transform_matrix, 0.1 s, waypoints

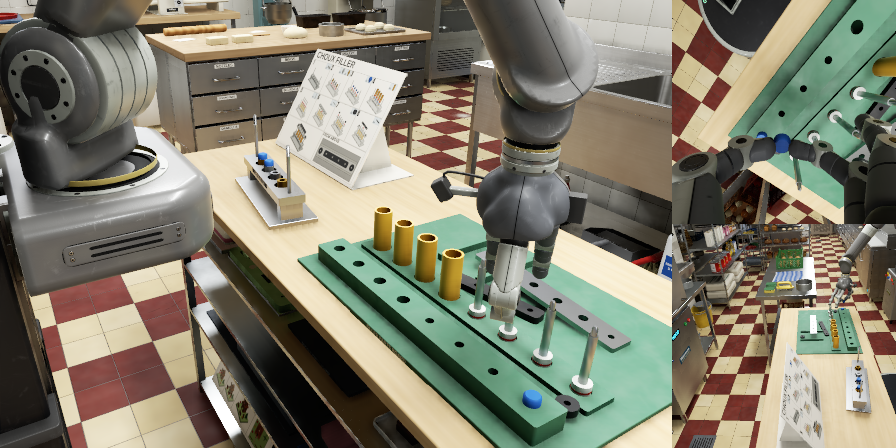R 461 -247 984, 0 0 -100, 80 60 0, 13, tips 0 -22 158, 30 95 176, 0 15 160, -30 103 173. Base. Camera -19 -650 1375, 46 78 -44, 86 -51 0
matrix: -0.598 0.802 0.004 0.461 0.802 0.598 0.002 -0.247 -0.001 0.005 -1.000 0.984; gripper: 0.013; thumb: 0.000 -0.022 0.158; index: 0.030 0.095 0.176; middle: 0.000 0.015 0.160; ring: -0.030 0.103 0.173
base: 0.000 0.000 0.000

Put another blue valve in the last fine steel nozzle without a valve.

matrix: -0.628 0.778 -0.003 0.475 0.778 0.628 0.006 -0.246 0.007 0.002 -1.000 1.031; gripper: 0.001; thumb: 0.000 -0.017 0.156; middle: 0.000 0.008 0.156; ring: -0.030 0.101 0.174
base: 0.000 0.000 0.001
